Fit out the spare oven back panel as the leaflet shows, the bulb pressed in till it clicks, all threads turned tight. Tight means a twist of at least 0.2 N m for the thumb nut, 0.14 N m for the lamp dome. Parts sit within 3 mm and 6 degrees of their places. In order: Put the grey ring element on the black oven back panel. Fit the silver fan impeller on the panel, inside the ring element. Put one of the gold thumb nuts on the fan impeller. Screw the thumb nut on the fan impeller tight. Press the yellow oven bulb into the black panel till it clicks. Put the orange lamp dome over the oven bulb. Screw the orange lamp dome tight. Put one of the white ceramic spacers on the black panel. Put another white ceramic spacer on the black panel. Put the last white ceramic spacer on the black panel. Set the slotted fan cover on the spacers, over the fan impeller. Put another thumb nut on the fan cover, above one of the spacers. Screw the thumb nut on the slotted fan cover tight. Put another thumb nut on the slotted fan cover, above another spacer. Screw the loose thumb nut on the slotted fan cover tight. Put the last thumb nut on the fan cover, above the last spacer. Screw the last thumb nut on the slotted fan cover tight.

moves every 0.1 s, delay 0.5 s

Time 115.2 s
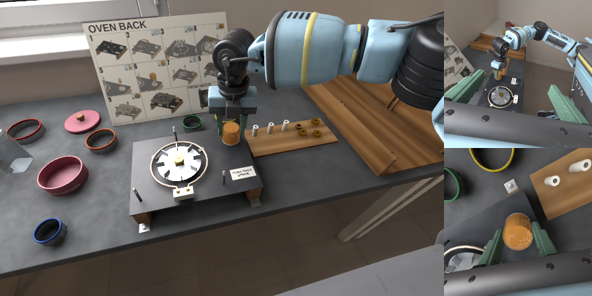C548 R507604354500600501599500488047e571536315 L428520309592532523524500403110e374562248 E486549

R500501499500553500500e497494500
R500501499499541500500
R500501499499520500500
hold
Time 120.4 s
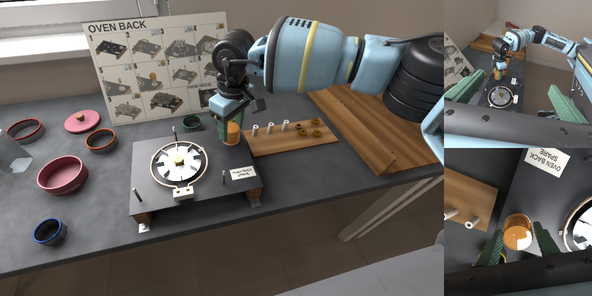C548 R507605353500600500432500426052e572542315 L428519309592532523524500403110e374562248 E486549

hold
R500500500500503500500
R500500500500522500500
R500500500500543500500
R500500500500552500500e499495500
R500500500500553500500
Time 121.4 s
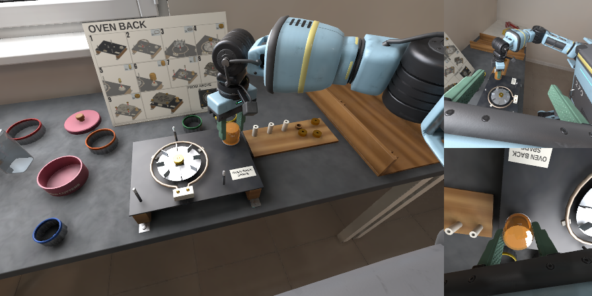C548 R507605353500600500412500453047e572542315 L428519309592532523524500403110e374562248 E486549

R500500500500554500500
R500500500500553500500e499495500
R500500500500553499500
R500500500500554499500
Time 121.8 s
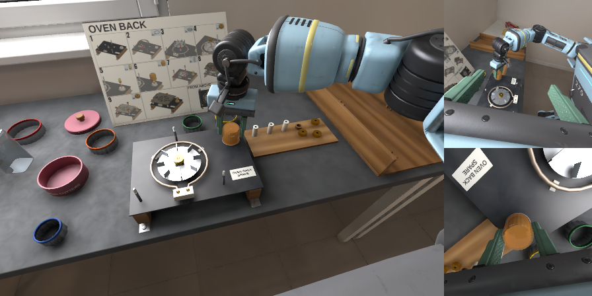C548 R507605353500600500402500521047e572541315 L428520309592532523524500403110e374562248 E486549

R500500500500554500500
R500501500500553500500
R501501499500553499500
R501501499500554499500e498494500
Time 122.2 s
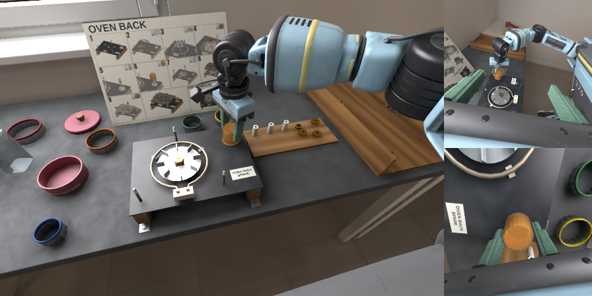C548 R506605353500600500457500590047e572540315 L428520309592532523524500403110e374562248 E486549

R500501499500554499500
R500500499500552499500
R500500500500493500500 L500500500
hold
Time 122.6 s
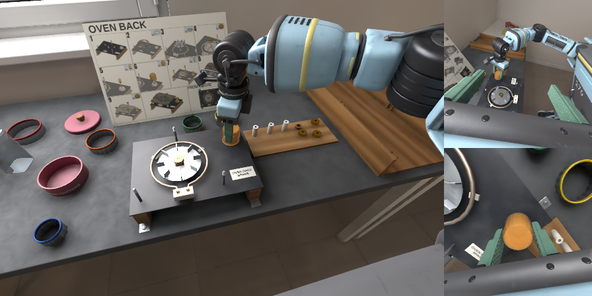C548 R506605354500600500536500593047e572540315 L428520309592532523524500403110e374562248 E486549

hold
hold
hold
R500500500500510500500
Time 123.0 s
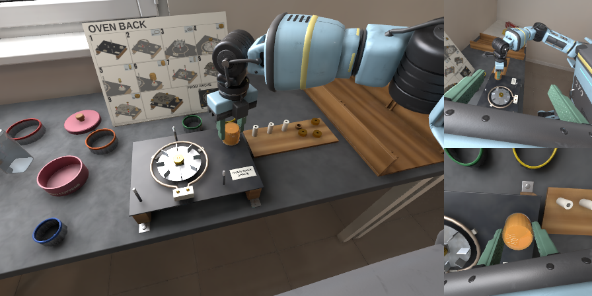C548 R507605353500600500592500539048e572537315 L428519309592532523524500403110e374562248 E486549

R500500500500520500500
R500500500500523500500
R500500500500522500500
R500500500500514500500
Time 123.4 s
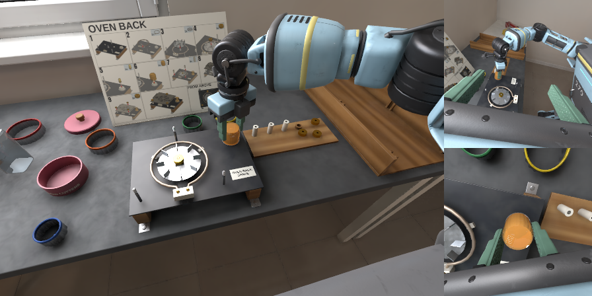C548 R507605353500600500580500560047e572538315 L428519309592532523524500403110e374562248 E486549

hold
R500500500500502500500
R500500500500501500497
R500500500500501500513
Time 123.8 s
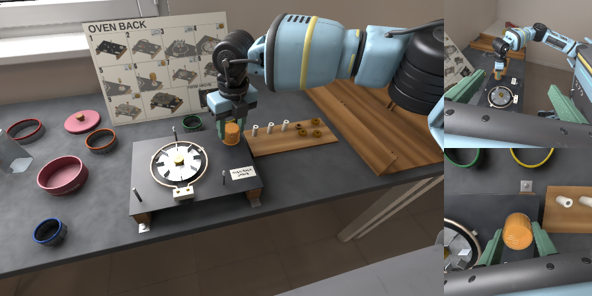C548 R507605353500600500591500541047e572538315 L428519309592532523524500403110e374562248 E486549

hold
hold
hold
hold
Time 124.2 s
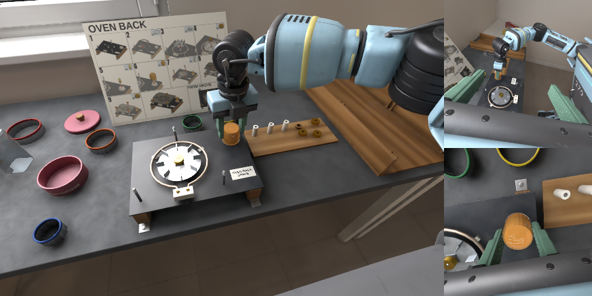C548 R507605353500600500596500529047e572538315 L428519309592532523524500403110e374562248 E486549

hold
R501485501e500489499
R504473502501500500500
R509476505505498502500
R513488508510496505491
R514494510513496507500
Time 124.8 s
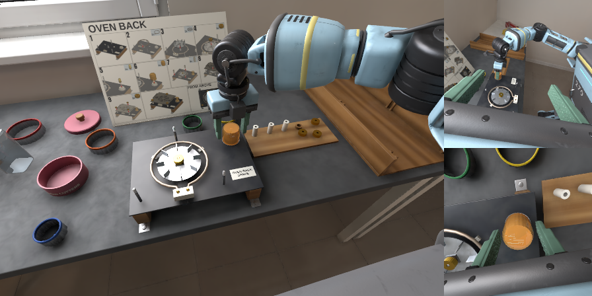C548 R507605353500600500596500528060e572538315 L428519309592532523524500403110e374562248 E486549

R512497509515495507493
R510498509515494507500
R511498509515495508495
R513498510516495508500
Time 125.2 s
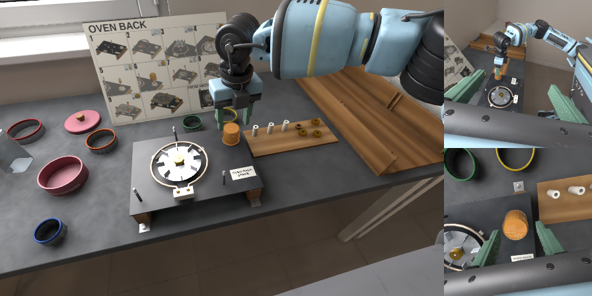C548 R508597355499600503595500530060e575533314 L428520309592532523524500403110e374562248 E486549

R513499510516495507495
R512499510515495507500
R511500509515495508500
R511502508515494508500e526509486
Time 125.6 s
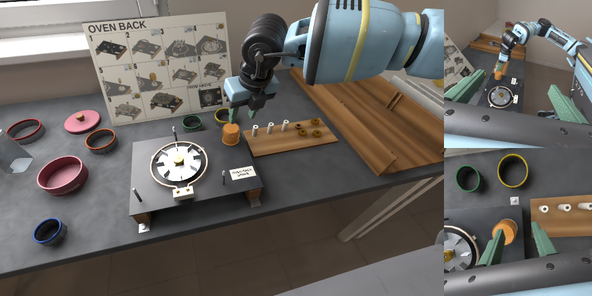C548 R514595359488596524593502537046e588532311 L428520309592532523524500403110e374562248 E486549

R510504507515494507493
R511510507513496506500
R512518507509497505500
R509522505505498503500
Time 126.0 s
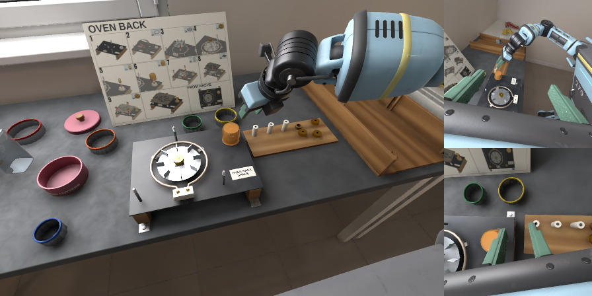C548 R519594363475586545589502545036e601535306 L428520309592532523524500403110e374562248 E486549

R505523503
R501514501
hold
R500500500
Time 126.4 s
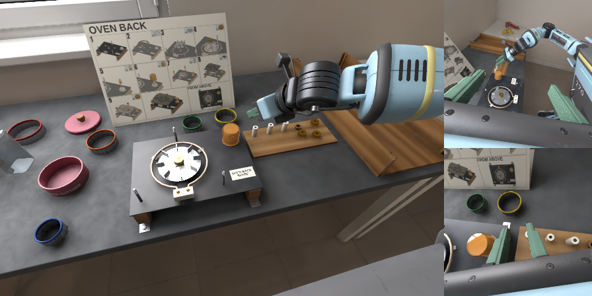C548 R524597366464572559586501552029e611542300 L428520309592532523524500403110e374563248 E486549

hold
R500502501
R498508503
R496515505e492505506
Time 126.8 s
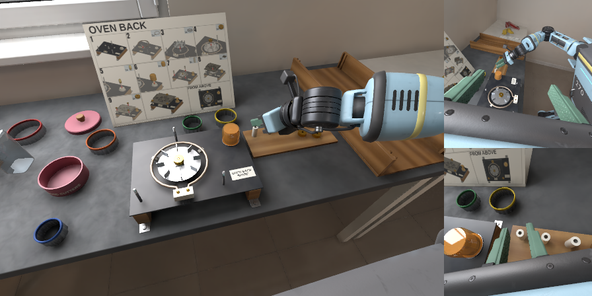C548 R527606368460567562584500554029e614547299 L428520309592532523524500403110e374563248 E486549

R497517505e493507505
R498516503e494508504
R499515501e497506502
R500514500
R500507500
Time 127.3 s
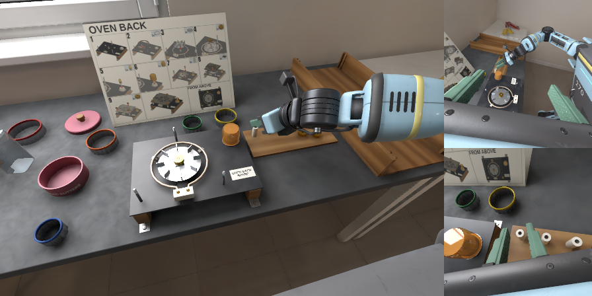C548 R527607368460567562584500554029e613548299 L428520309592532523524500403110e374563248 E486549

hold
hold
R500500500500500500471
hold
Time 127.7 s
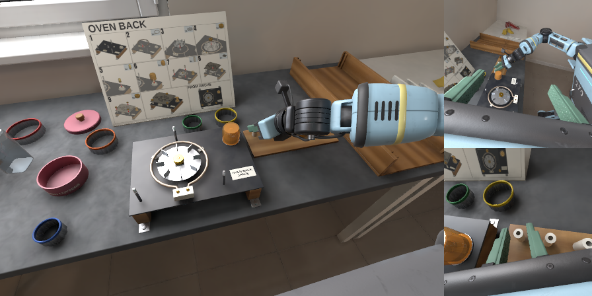C548 R526614370460567562584500554029e610550301 L428519309592532523524500403110e374562248 E486549

hold
hold
hold
hold
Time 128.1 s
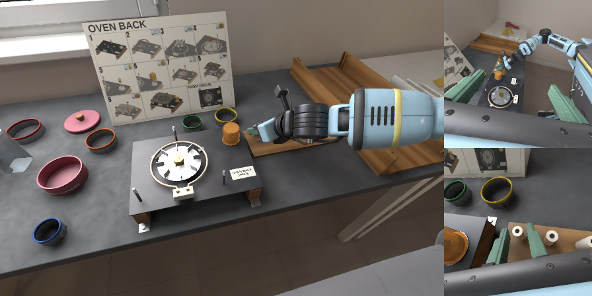C548 R526616370460567562584500554029e610551301 L428519309592532523524500403110e374562248 E486549

R500485501
R497471501
R483467502
R467470503e478485514
R457474502e467486519
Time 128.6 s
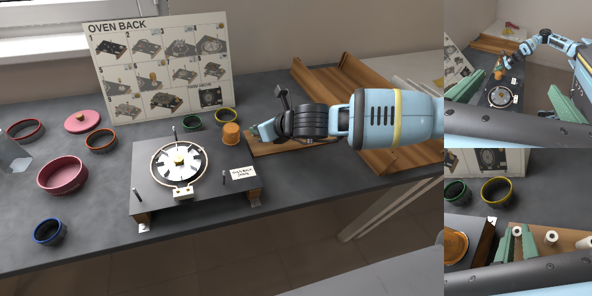C548 R526616370460567562584500554014e610551301 L428519309592532523524500403110e374562248 E486549

R453479498e465490518
R453485491e465495516
R454486485e464494514
R456489478e468495511
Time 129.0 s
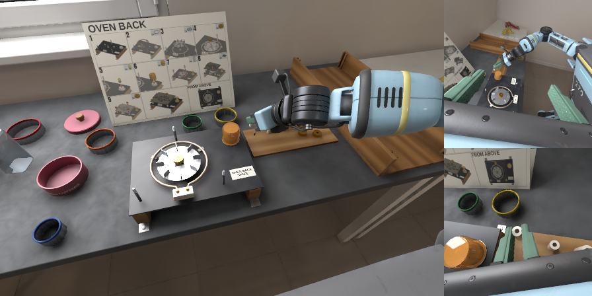C548 R521605370460567562584500554014e609547302 L428519309592532523524500403110e374562248 E486549

R459489472e469497509
R465489466e472497507
R471488464e475495505
R478491469e480494503
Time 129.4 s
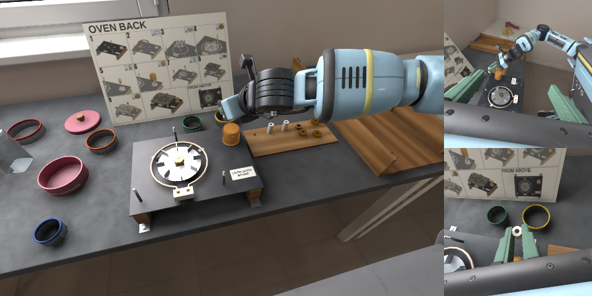C548 R500596368460567562584500554014e595543309 L428520309592532523524500403110e374562248 E486549

R485495477
R493500488500500500500
R498501496
R500500500
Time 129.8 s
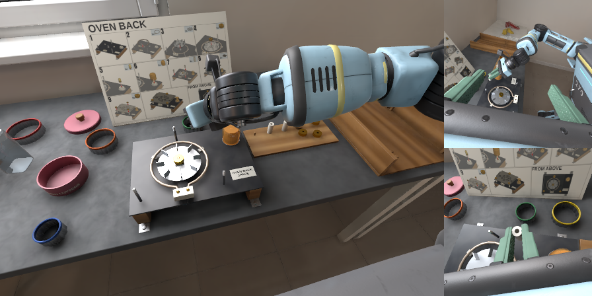C548 R483591355460567562585500553014e581540313 L428519309592532523524500403110e374562248 E486549

hold
hold
hold
R491502507
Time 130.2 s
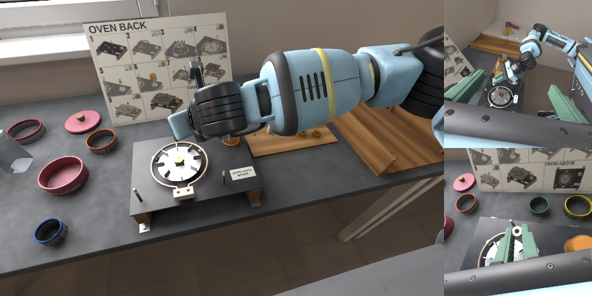C548 R477590348460567563585500553014e575540315 L428520309592532523524500403110e374563248 E486549

R482503513
R478504515501500500500
R480505514
R487508510
R495509504
R499506501
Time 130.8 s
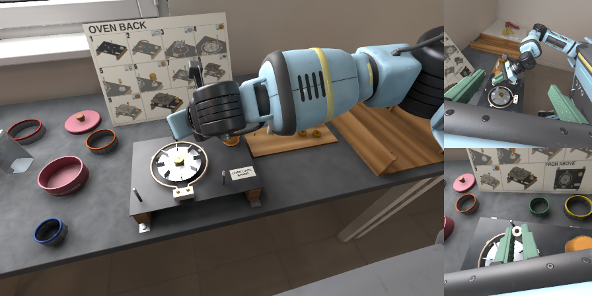C548 R476590349460567563585500553014e573540315 L428520309592532523524500403110e374563248 E486549

hold
hold
hold
R500510500e499503500
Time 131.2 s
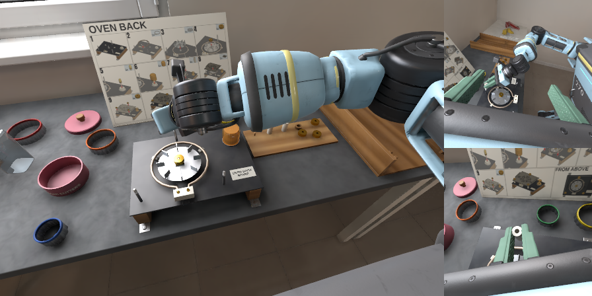C548 R468592355461567563585500553014e565543316 L428520309592532523524500403110e374563248 E486549

R500521500e498509500
R499525501e497514500
R499522500e498513500
R500516500
